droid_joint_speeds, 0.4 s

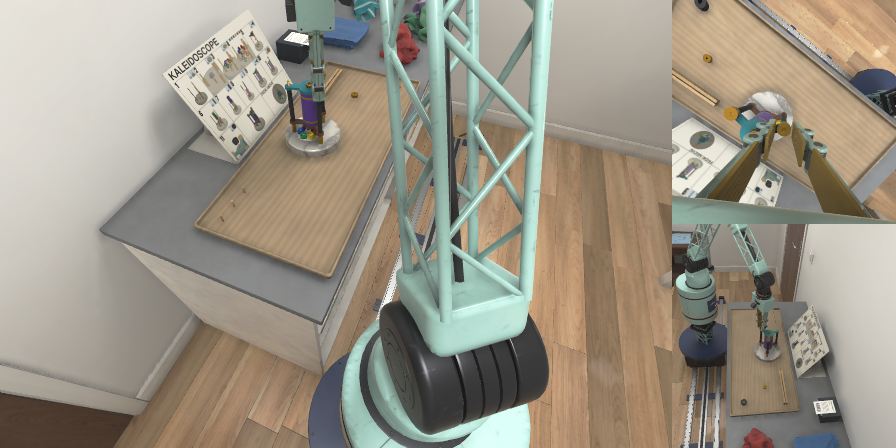R joints 22 30 106 0 44 99, 696 -277 225, 0 0 -100, -85 52 0, 33. Torso joints 79. Base. Camera 37 166 718, 46 -35 -82, -61 -79 0

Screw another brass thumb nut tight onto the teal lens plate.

[0.00, 0.00, 0.00, 0.00, -0.01, -1.55, 0.81, 0.000, 0.000, 0.000, 0.000]
